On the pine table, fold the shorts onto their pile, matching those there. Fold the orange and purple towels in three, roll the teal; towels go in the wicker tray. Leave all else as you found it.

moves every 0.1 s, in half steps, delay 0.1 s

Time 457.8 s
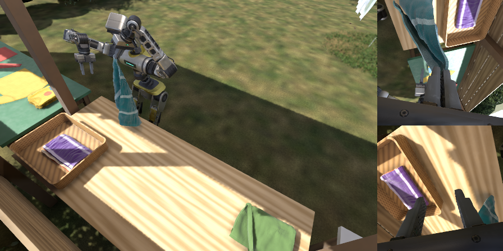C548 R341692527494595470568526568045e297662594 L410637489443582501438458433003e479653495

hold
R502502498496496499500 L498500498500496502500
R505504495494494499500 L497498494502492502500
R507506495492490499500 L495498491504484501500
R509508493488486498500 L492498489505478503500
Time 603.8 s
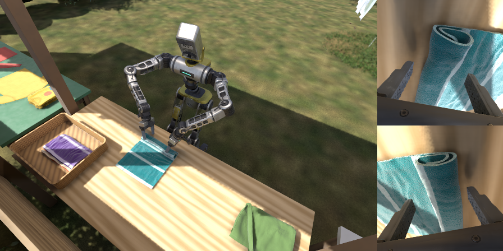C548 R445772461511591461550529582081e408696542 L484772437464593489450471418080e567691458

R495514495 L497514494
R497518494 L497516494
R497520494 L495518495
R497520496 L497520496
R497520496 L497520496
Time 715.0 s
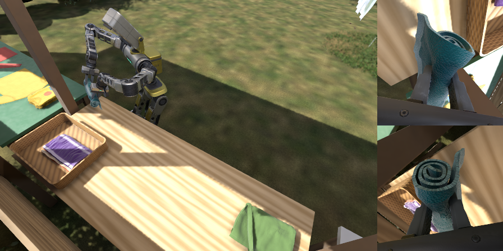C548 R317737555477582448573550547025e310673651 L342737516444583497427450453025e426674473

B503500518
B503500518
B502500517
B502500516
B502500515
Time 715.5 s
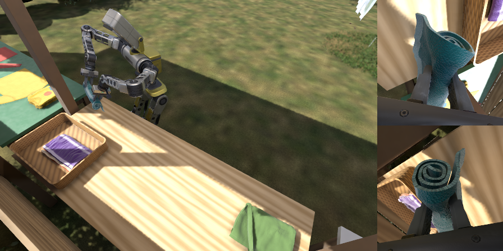C548 R319737547481582447569550552025e305673642 L346737510445583493431450448025e434674473

B503500515
B502500514
B502500513
B502500512
B502500510
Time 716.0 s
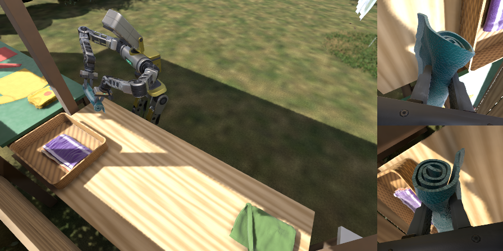C548 R321736541484582446567550556025e302673635 L350736506445583490434450444025e439674473

B501500509
B501500508
B501500506
B501500504
B500500503
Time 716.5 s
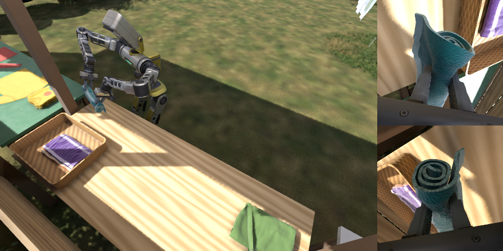C548 R321737538485582445565550557025e300673631 L352737503446583489435450443025e442674473

hold
B500500501
B501500503
B501500505
B501500508
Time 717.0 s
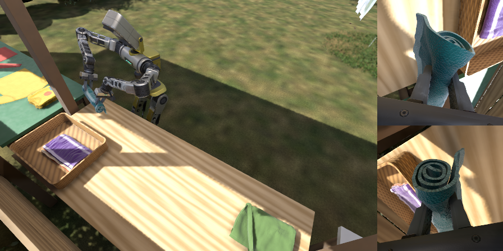C548 R322737537486582445564550558025e300673630 L353737503446583488436450442025e443674473

B502500510
B502500513
B502500514
B502500515
B502500516
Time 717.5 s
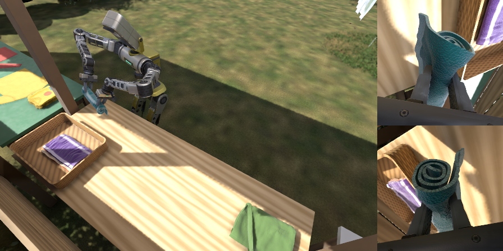C548 R324736532488582445562550561025e297673624 L356736499446583486439450439025e448674474

B503500517
B503500517
B503500517
B502500516
B502500515
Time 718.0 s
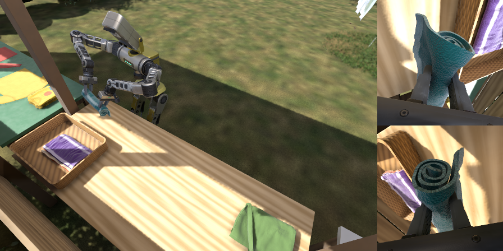C548 R327737525492582444558550565025e295673615 L361737494447583482443450435025e454674475

B502500514
B502500512
B501500510
B501500507
B501500505
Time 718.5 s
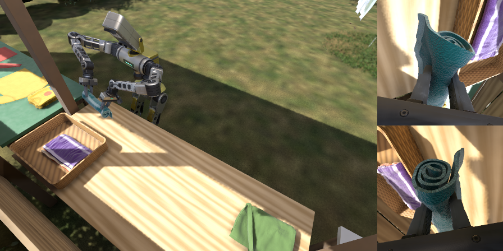C548 R330736521494582444555550567025e293673609 L365737492448583480445450433025e459674476

hold
hold
B500500501
B500500503
B500500504
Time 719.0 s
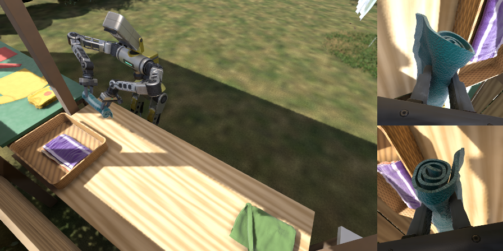C548 R330736520494582444554550567025e293673608 L366737491448583480446450433025e460674476

B501500504
B501500505
B501500506
B501500507
B501500507
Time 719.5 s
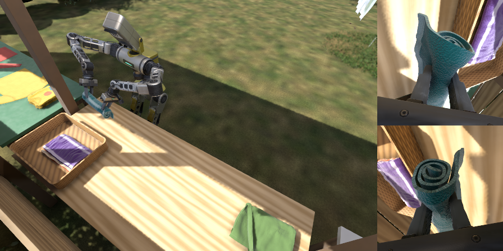C548 R331736518496582444553550569025e293673605 L368737490449583479447450432025e462674477

B501500508
B501500508
B502500509
B502500509
B501500509
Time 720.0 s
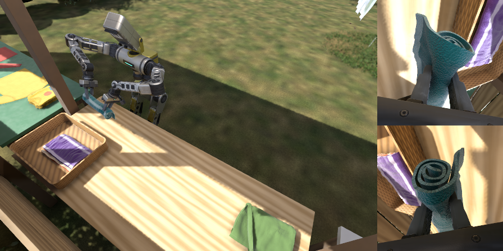C548 R333737514497582443551550570025e292673601 L370737487449583477449450430025e465674478

B501500508
B501500508
B501500508
B501500508
B501500507
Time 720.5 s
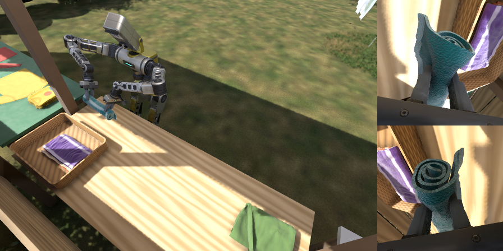C548 R335737512499582443549550572025e291673598 L373737486450583476451450429025e467674479

B501500506
B501500505
B501500504
B501500503
B500500502
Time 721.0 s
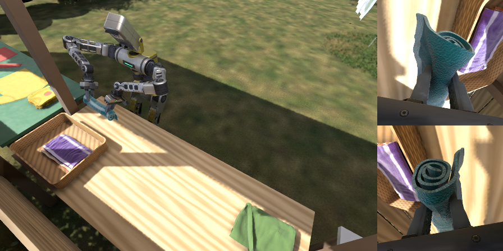C548 R336737510500582443548550573025e291673594 L375737485450583475453450428025e469674479

hold
hold
hold
hold
hold
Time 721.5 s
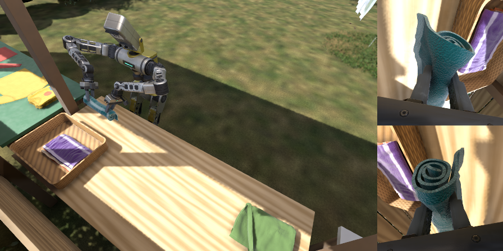C548 R336737510500582443547550573025e291673594 L375737485451583474453450427025e470674480

hold
hold
hold
hold
hold
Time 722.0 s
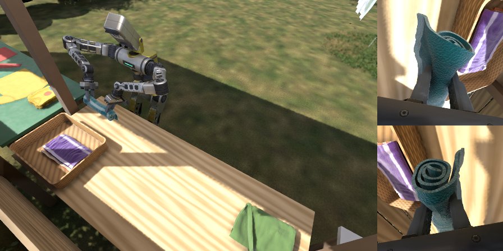C548 R336736510500582443547550573025e291673594 L375737485451583474453450427025e470674480

hold
hold
hold
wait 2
R495498493 L497498492
R492498485 L492498485
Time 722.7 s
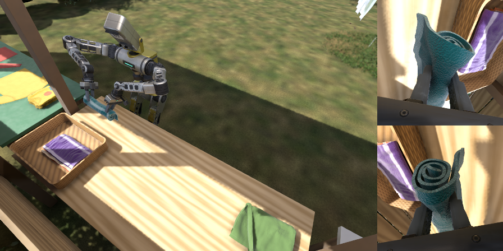C548 R336736510500582443547550573025e291673594 L375737484451583474453450427025e470674480

R486496474502500500500 L485496476502498498500
R481496466504498499500 L482496470
R476496461 L479494465502498498500
R474496459502500500500 L478496461504498497500
R476496459504500497500 L476496459
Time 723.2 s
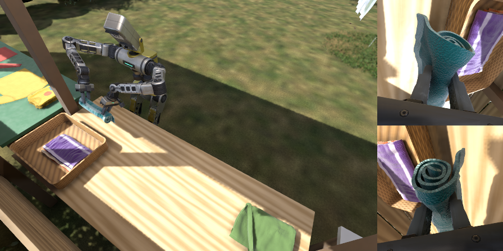C548 R331735500501584445547548574025e292673589 L370735476453585475453452426025e466674479

R476498457 L476498459502498498500
R476498457502498500500e509498475 L476498459502498498500
R474498459502498500500e511496474 L476498459504498497500
R474498459504498499500 L476498459
R474500459 L476500459502498498500e469502498
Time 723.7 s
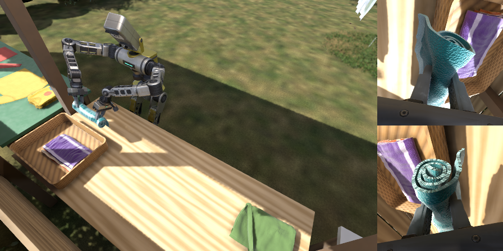C548 R325735490503585447547545576025e294673584 L364735466455586477453455424025e461675478

R474502457504500499500 L476500459502498498500e467502498
R474502457504500499500 L474502459504498497500e467506498
R474504457506500497500 L474504457506500497500e464508499
R474506455506500497500 L474506455505500495500e460512500
R474508455506500497500 L474508455505500495500
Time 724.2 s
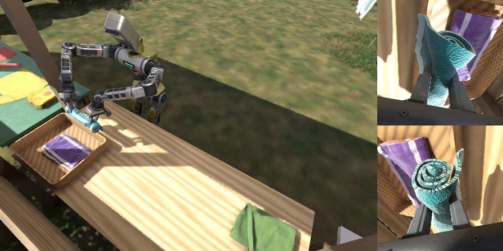C548 R317736477505588452548540578025e298677573 L356736453458589480452460422025e450677478

R474510457508500499500 L474512455505498495500
R476514461508500497500 L476514459503498495500
R479516463506502497500 L479516465503500495500
R479520469506502497500 L481518468505500495500
R482524474506500497500 L484526474506500497500
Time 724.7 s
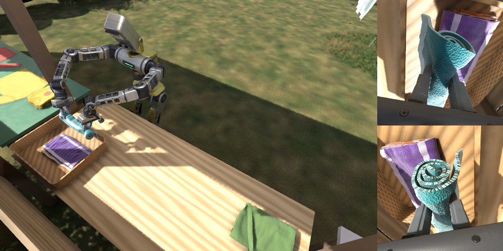C548 R311740467507590458549534580025e304683562 L350740443462591485451466420025e437684479

R485536478504500497500 L485536478504500497500
R489546479504500499500 L487544480504500497500
R492550483504500499500 L492550483504500497500
R492550489504500497500 L494552489504498497500
R495546495504500497500 L495548493504498497500
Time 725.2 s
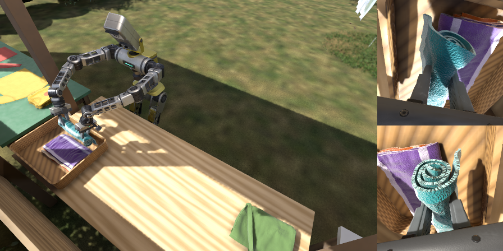C548 R308752462509592462550529582025e310692555 L347752438464593489450471418025e429692481

R497542496 L497542496
R498534498502500500500e511514490 L500532498e490514503
R500524500 L500522500e492504501
R500510500 L500510500
L500504500502500500500
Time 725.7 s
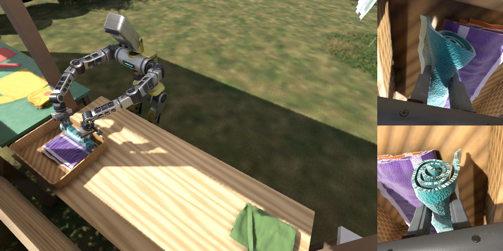C548 R307760462510592463550528582025e312696552 L347759438465593489450472418025e426696482

R500500500
hold
hold
hold
R500498500
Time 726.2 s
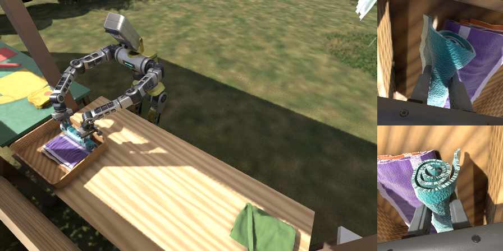C548 R307760462510592463550528582025e312696552 L347760438465593490450473418025e425696482

hold
hold
hold
hold
hold
hold
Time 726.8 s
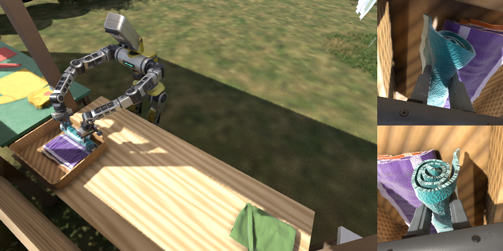C548 R307759462510592463550528582025e312696552 L347760438465593490450473418025e425696482

hold
R497500496 L499500496498500500500
R495500493498500502500 L497500492496500501500
R494502489494500503500 L492502489494500503500
R492504489494500503500 L492504487494500503500
R493510491494500503500 L493508491494500503500
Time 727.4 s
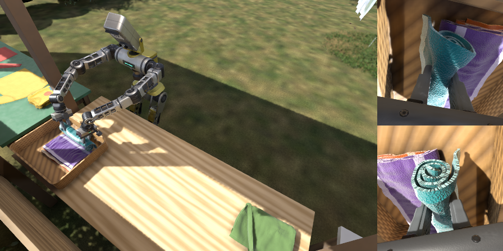C548 R307759460509592461550530582025e313697552 L346760436464593488450470418025e425697482

R495514493496500503500 L495512493496500503500
R495516497498500502500 L497516496498500502500
R500516498 L500518498
R505516505502500498500 L503516506502500498500
R508514511505500495500 L508514511505500495500
